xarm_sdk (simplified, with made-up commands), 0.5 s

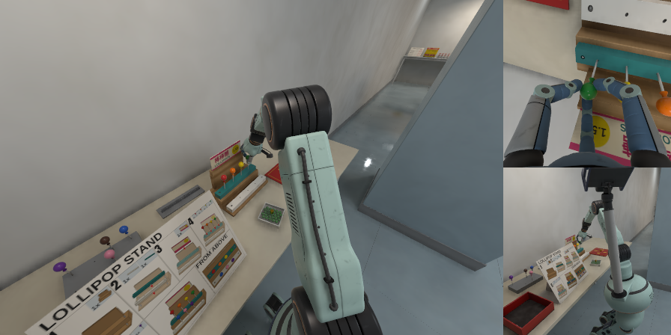R 512 -368 163, 43 -16 -89, 32 95 -2, 20, tips 0 -17 146, 17 10 146, -16 9 146. Base. Camera 32 146 670, 52 -58 -63, -75 -67 0
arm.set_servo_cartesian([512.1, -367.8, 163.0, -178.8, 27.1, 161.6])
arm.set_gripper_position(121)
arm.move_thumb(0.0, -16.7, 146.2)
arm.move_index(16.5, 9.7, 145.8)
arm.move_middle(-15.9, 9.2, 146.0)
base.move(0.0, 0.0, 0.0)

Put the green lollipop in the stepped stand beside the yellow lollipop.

arm.set_servo_cartesian([511.9, -369.3, 155.1, -178.6, 26.4, 161.7])
arm.set_gripper_position(33)
arm.move_thumb(0.0, -7.0, 141.8)
arm.move_index(4.6, 2.5, 139.8)
arm.move_middle(-2.9, 1.8, 139.8)
